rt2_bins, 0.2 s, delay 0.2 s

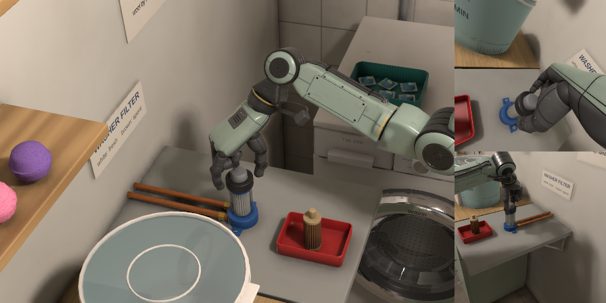R 681 -13 125, 1 -1 -100, 73 69 0, 45, tips 19 12 149, 20 100 150, 8 53 89, -13 49 79. Base. Camera 191 1058 1198, 33 -69 -65, -93 -37 -8

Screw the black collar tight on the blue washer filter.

0 128 128 128 129 128 185 157 128 128 128 128 128 128 128 128 128 128 128 128 128 128 128
